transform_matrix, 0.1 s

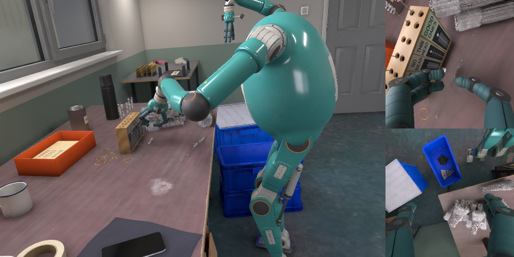R 298 -451 1141, 0 0 -100, 0 100 0, 126, tips 0 -75 146, 12 74 147, -12 74 147. L 536 199 835, 51 -14 -85, -76 -53 -37, 18, tips 0 18 130, 12 -17 131, -12 -17 131. Base. Camera -89 1319 1273, 33 -88 -35, -94 -32 -8
right matrix: -1.000 0.000 -0.002 0.298 0.000 1.000 -0.003 -0.451 0.002 -0.003 -1.000 1.141; gripper: 0.126; thumb: 0.000 -0.075 0.146; index: 0.012 0.074 0.147; middle: -0.012 0.074 0.147
left matrix: 0.397 -0.762 0.511 0.536 -0.838 -0.528 -0.136 0.199 0.374 -0.374 -0.849 0.835; gripper: 0.018; thumb: 0.000 0.018 0.130; index: 0.012 -0.017 0.131; middle: -0.012 -0.017 0.131
base: 0.000 0.000 0.000

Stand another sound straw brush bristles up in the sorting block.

right matrix: -1.000 0.000 -0.002 0.298 0.000 1.000 -0.002 -0.451 0.002 -0.002 -1.000 1.141
left matrix: 0.321 -0.886 0.333 0.534 -0.928 -0.365 -0.078 0.193 0.191 -0.284 -0.940 0.813
